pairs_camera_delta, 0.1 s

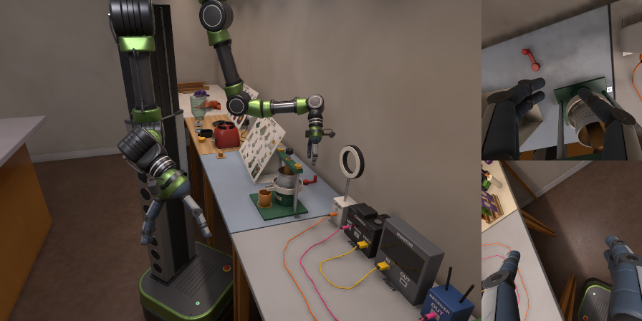R -151 173 694, 12 99 -8, -98 14 16, 126, tips 0 -75 146, 12 74 147, -12 74 147. L 322 -9 1326, 1 90 43, -10 43 -90, 51, tips 0 34 146, 12 -33 147, -12 -34 147. Base. Camera 745, 0 -90 -43

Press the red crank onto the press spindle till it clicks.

R: position x=+0 y=+0 z=+0 | L: position x=-5 y=+26 z=+19 rotation rx=+0.1 ry=+9.6 rz=+4.6 grip=-1 thumb thumb_x=+0 thumb_y=-1 thumb_z=-1 index index_x=+0 index_y=+0 index_z=+0 middle middle_x=+0 middle_y=+0 middle_z=-1 | base forward=+0 left=+0 turn_left=+0.0
